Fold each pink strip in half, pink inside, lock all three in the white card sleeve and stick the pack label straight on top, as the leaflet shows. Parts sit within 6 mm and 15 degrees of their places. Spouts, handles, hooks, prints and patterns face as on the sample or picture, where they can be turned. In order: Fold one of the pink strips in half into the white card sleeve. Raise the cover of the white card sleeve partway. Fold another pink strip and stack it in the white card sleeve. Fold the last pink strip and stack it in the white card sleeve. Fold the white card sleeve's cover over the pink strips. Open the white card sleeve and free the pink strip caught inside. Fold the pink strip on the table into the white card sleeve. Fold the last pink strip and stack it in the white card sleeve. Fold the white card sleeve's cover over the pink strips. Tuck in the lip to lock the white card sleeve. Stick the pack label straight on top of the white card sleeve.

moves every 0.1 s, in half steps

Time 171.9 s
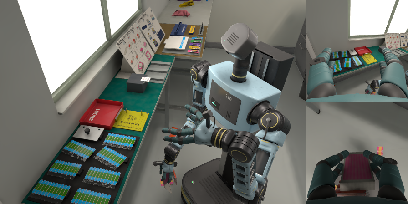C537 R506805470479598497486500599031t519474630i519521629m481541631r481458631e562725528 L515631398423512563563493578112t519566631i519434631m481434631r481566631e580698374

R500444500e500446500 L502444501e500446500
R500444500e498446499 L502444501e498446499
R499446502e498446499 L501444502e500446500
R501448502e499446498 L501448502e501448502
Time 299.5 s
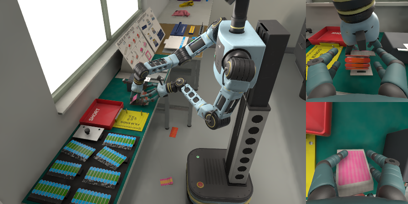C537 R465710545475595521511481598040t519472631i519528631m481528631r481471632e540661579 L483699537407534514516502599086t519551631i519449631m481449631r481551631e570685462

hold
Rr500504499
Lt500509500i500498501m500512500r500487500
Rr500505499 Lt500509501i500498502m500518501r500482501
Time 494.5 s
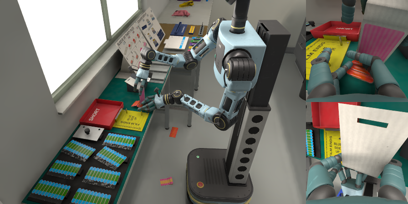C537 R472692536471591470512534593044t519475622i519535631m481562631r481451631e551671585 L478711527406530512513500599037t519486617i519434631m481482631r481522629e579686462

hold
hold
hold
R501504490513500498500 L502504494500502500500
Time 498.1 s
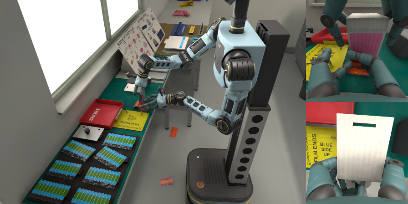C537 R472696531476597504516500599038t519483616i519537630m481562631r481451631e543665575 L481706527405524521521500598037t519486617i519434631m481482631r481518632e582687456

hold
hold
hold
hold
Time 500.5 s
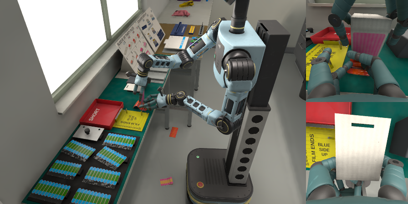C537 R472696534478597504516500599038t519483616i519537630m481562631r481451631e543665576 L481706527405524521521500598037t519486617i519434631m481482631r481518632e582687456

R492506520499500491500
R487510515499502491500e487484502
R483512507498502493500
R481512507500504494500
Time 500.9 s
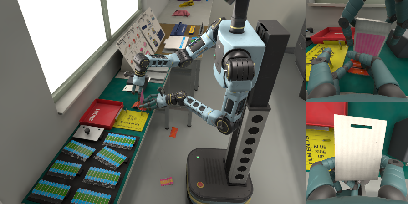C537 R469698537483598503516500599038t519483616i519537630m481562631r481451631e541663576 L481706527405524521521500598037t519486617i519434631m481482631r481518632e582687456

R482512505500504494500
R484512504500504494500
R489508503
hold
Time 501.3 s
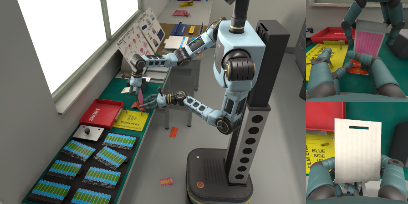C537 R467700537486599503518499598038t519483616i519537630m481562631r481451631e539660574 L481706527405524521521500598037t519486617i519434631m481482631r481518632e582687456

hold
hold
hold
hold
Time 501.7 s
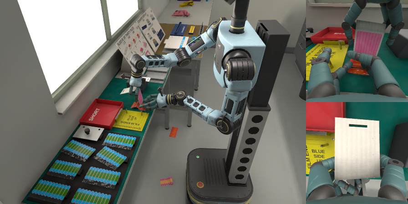C537 R467700537486599503518499598038t519483616i519537630m481562631r481451631e539660574 L481706527405524521521500598037t519486617i519434631m481482631r481518632e582687456

hold
hold
hold
hold
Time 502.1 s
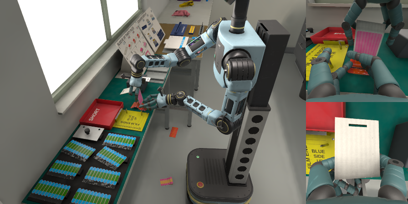C537 R467700537486599503518499598038t519483616i519537630m481562631r481451631e539660574 L481706527405524521521500598037t519486617i519434631m481482631r481518632e582687456

Rt500487508i500511500m500495500r500495500
Ri500512500
Rt500487507i500512500m500495500
Rt500488506i500509500m500496500
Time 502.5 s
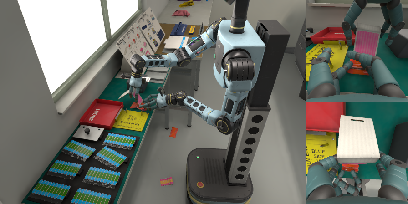C537 R467700537486599503518499598060t519471624i519546631m481557631r481447631e539660574 L481706527405524521521500598037t519486617i519434631m481482631r481518632e582687456

Rt500489505m500497500
Rt500489505
Rt500488503
Rt500488502
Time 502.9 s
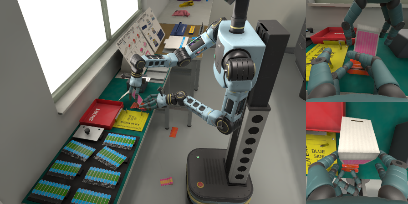C537 R467700537486599503518499598080t519455630i519551631m481555631r481446631e539660574 L481706527405524521521500598037t519486617i519434631m481482631r481518632e582687456

hold
hold
hold
hold
hold
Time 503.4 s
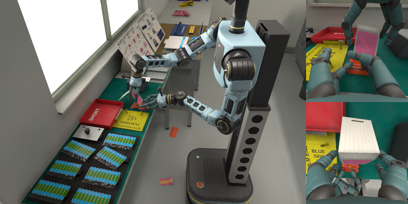C537 R467700537486599503518499598087t519449631i519551631m481555631r481446631e539660574 L481706527405524521521500598037t519486617i519434631m481482631r481518632e582687456

hold
hold
hold
hold
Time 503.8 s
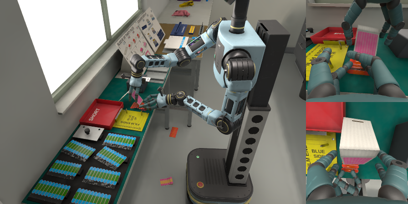C537 R467700537486599503518499598087t519448631i519551631m481555631r481446631e539660574 L481706527405524521521500598037t519486617i519434631m481482631r481518632e582687456

hold
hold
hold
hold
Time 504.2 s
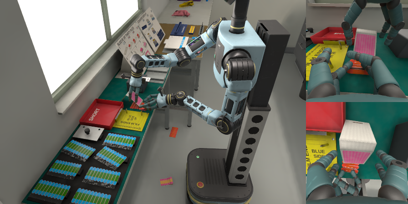C537 R467700537486599503518499598087t519448631i519551631m481555631r481446631e539660574 L481706527405524521521500598037t519486617i519434631m481482631r481518632e582687456

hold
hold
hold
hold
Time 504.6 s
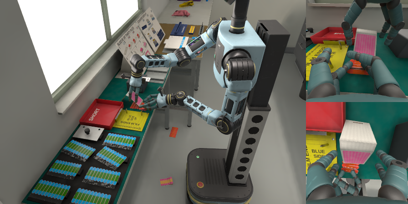C537 R467700537486599503518499598087t519448631i519551631m481555631r481446631e539660574 L481706527405524521521500598037t519486617i519434631m481482631r481518632e582687456

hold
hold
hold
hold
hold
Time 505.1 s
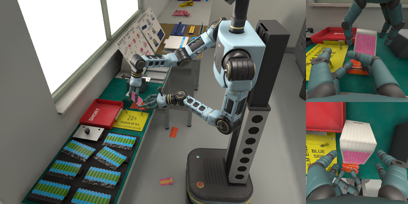C537 R467700537486599503518499598087t519448631i519551631m481555631r481446631e539660574 L481706527405524521521500598037t519486617i519434631m481482631r481518632e582687456

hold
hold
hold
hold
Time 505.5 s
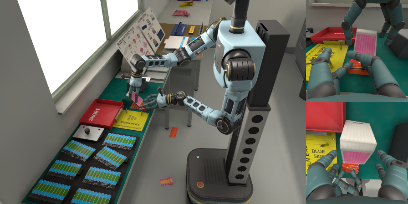C537 R467700537486599503518499598087t519448631i519551631m481555631r481446631e539660574 L481706527405524521521500598037t519486617i519434631m481482631r481518632e582687456

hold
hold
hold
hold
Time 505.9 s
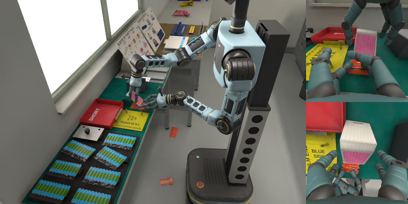C537 R467700537486599503518499598087t519448631i519551631m481555631r481446631e539660574 L481706527405524521521500598037t519486617i519434631m481482631r481518632e582687456

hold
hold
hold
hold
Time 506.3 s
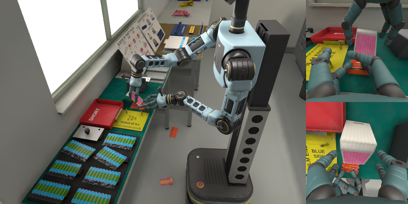C537 R467700537486599503518499598087t519448631i519551631m481555631r481446631e539660574 L481706527405524521521500598037t519486617i519434631m481482631r481518632e582687456

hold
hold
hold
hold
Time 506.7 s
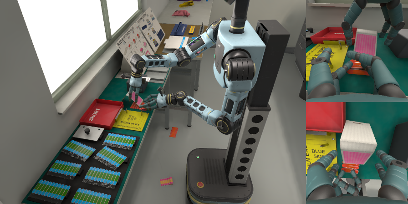C537 R467700537486599503518499598087t519448631i519551631m481555631r481446631e539660574 L481706527405524521521500598037t519486617i519434631m481482631r481518632e582687456

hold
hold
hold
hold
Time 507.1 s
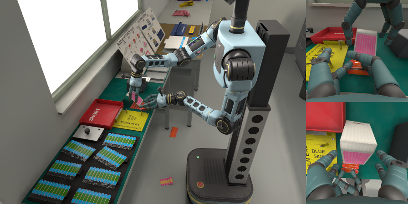C537 R467700537486599503518499598087t519448631i519551631m481555631r481446631e539660574 L481706527405524521521500598037t519486617i519434631m481482631r481518632e582687456

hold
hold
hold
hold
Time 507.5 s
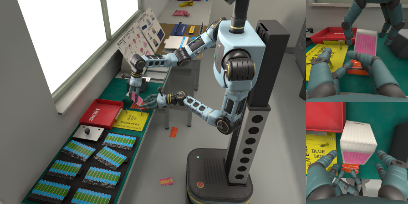C537 R467700537486599503518499598087t519448631i519551631m481555631r481446631e539660574 L481706527405524521521500598037t519486617i519434631m481482631r481518632e582687456

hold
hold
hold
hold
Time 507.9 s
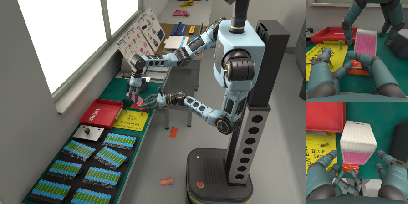C537 R467700537486599503518499598087t519448631i519551631m481555631r481446631e539660574 L481706527405524521521500598037t519486617i519434631m481482631r481518632e582687456

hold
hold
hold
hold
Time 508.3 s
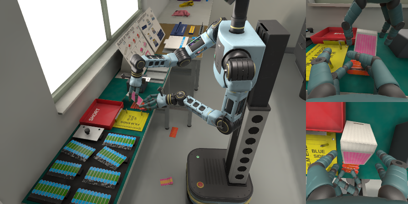C537 R467700537486599503518499598087t519448631i519551631m481555631r481446631e539660574 L481706527405524521521500598037t519486617i519434631m481482631r481518632e582687456

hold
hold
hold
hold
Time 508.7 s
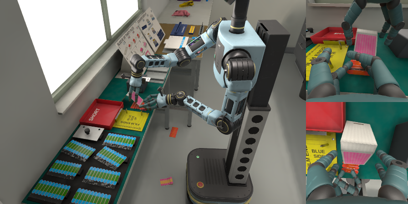C537 R467700537486599503518499598087t519448631i519551631m481555631r481446631e539660574 L481706527405524521521500598037t519486617i519434631m481482631r481518632e582687456

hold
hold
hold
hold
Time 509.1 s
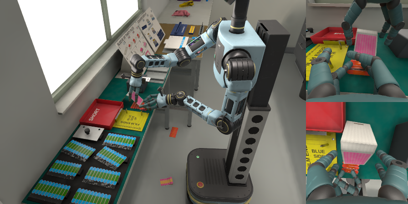C537 R467700537486599503518499598087t519448631i519551631m481555631r481446631e539660574 L481706527405524521521500598037t519486617i519434631m481482631r481518632e582687456

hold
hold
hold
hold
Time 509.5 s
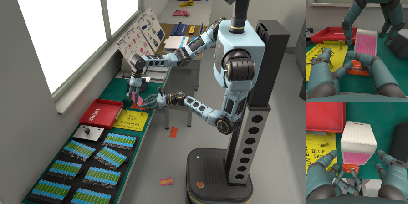C537 R467700537486599503518499598087t519448631i519551631m481555631r481446631e539660574 L481706527405524521521500598037t519486617i519434631m481482631r481518632e582687456

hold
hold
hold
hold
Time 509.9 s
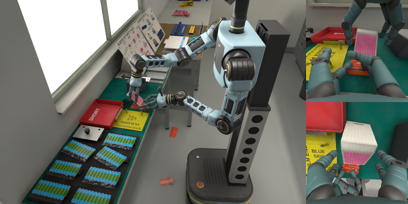C537 R467700537486599503518499598087t519448631i519551631m481555631r481446631e539660574 L481706527405524521521500598037t519486617i519434631m481482631r481518632e582687456

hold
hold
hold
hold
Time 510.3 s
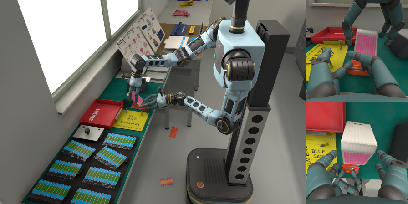C537 R467700537486599503518499598087t519448631i519551631m481555631r481446631e539660574 L481706527405524521521500598037t519486617i519434631m481482631r481518632e582687456

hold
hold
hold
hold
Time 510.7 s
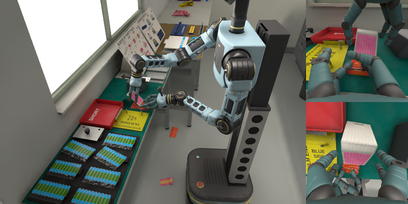C537 R467700537486599503518499598087t519448631i519551631m481555631r481446631e539660574 L481706527405524521521500598037t519486617i519434631m481482631r481518632e582687456

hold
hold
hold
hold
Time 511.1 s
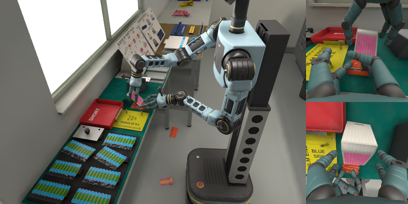C537 R467700537486599503518499598087t519448631i519551631m481555631r481446631e539660574 L481706527405524521521500598037t519486617i519434631m481482631r481518632e582687456

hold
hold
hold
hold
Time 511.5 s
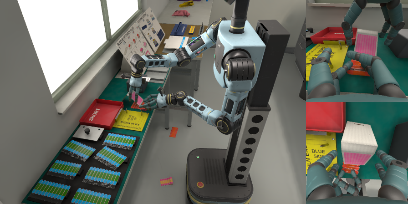C537 R467700537486599503518499598087t519448631i519551631m481555631r481446631e539660574 L481706527405524521521500598037t519486617i519434631m481482631r481518632e582687456

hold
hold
Lt500503503
Lt500518512
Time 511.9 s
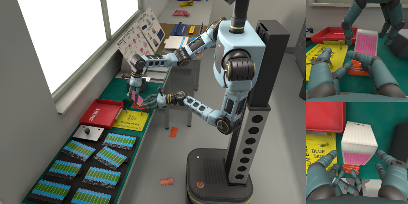C537 R467700537486599503518499598087t519448631i519551631m481555631r481446631e539660574 L481706527405524521521500598037t519486617i519434631m481482631r481518632e582687456

Lt500525513
Lt500525511
Lt500534509
Lt500535506
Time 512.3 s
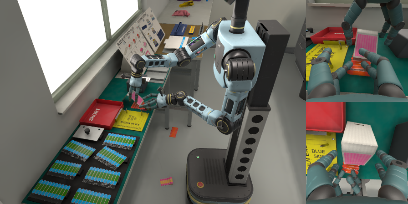C537 R467700537486599503518499598087t519448631i519551631m481555631r481446631e539660574 L481706527405524521521500598066t519516632i519434631m481482631r481518632e582687456

Lt500535502
Lt500533497
Lt500526496
Lt500518497
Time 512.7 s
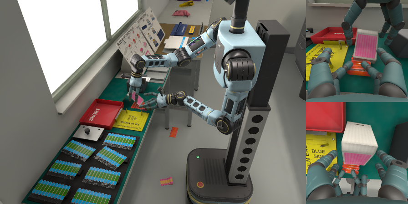C537 R467700537486599503518499598087t519448631i519551631m481555631r481446631e539660574 L481706527405524521521500598108t519558633i519434631m481482631r481518632e582687456

hold
Lt500503499
hold
hold
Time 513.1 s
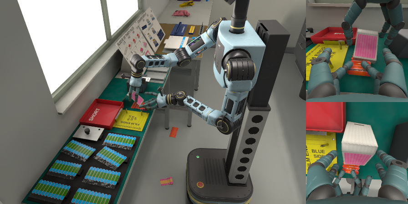C537 R467700537486599503518499598087t519448631i519551631m481555631r481446631e539660574 L481706527405524521521500598112t519566631i519434631m481482631r481518632e582687456

hold
hold
hold
hold
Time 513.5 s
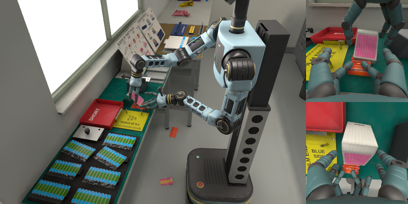C537 R467700537486599503518499598087t519448631i519551631m481555631r481446631e539660574 L481706527405524521521500598112t519566631i519434631m481482631r481518632e582687456

hold
hold
hold
hold
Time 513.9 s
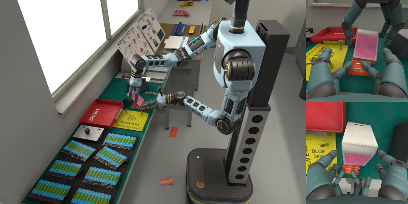C537 R467700537486599503518499598087t519448631i519551631m481555631r481446631e539660574 L481706527405524521521500598112t519566631i519434631m481482631r481518632e582687456

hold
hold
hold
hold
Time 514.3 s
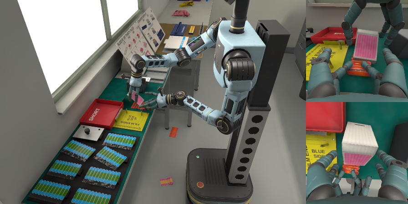C537 R467700537486599503518499598087t519448631i519551631m481555631r481446631e539660574 L481706527405524521521500598112t519566631i519434631m481482631r481518632e582687456

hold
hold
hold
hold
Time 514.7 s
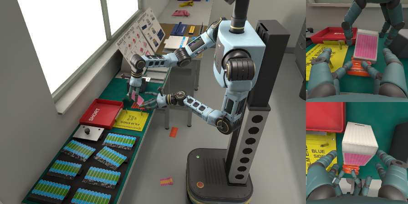C537 R467700537486599503518499598087t519448631i519551631m481555631r481446631e539660574 L481706527405524521521500598112t519566631i519434631m481482631r481518632e582687456

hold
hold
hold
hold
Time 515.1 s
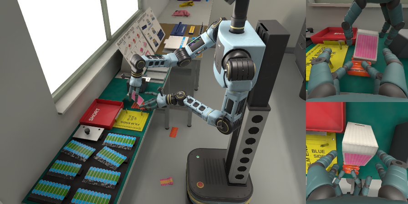C537 R467700537486599503518499598087t519448631i519551631m481555631r481446631e539660574 L481706527405524521521500598112t519566631i519434631m481482631r481518632e582687456

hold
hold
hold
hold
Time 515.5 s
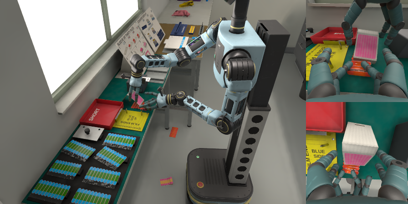C537 R467700537486599503518499598087t519448631i519551631m481555631r481446631e539660574 L481706527405524521521500598112t519566631i519434631m481482631r481518632e582687456

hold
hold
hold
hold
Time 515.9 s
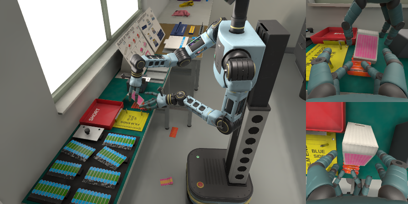C537 R467700537486599503518499598087t519448631i519551631m481555631r481446631e539660574 L481706527405524521521500598112t519566631i519434631m481482631r481518632e582687456

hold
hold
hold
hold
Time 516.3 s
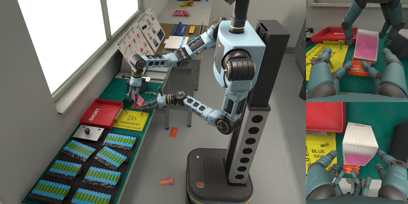C537 R467700537486599503518499598087t519448631i519551631m481555631r481446631e539660574 L481706527405524521521500598112t519566631i519434631m481482631r481518632e582687456

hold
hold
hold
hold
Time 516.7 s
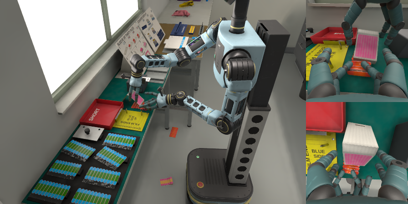C537 R467700537486599503518499598087t519448631i519551631m481555631r481446631e539660574 L481706527405524521521500598112t519566631i519434631m481482631r481518632e582687456

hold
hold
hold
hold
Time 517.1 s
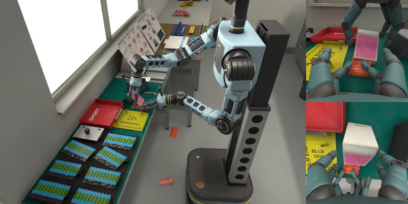C537 R467700537486599503518499598087t519448631i519551631m481555631r481446631e539660574 L481706527405524521521500598112t519566631i519434631m481482631r481518632e582687456

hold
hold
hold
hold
